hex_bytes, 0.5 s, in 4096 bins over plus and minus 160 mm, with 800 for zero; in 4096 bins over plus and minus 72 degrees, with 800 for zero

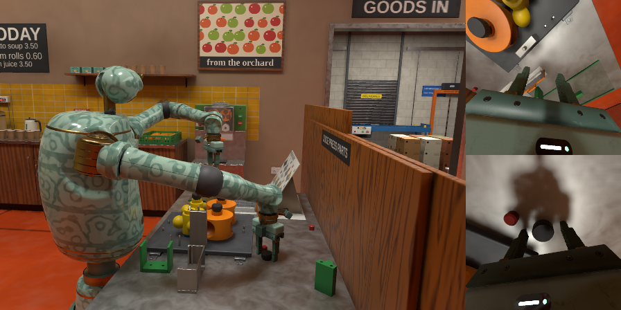R 128 540 1099, 0 100 -1, 64 -1 -77, 65. L -85 316 1512, 0 100 0, -50 0 87, 53. Base. Camera 1418, 0 17 99, 100 -2 0

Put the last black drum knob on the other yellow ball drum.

8047FF8098027FD7F9BCA80080080080080080083F800800800
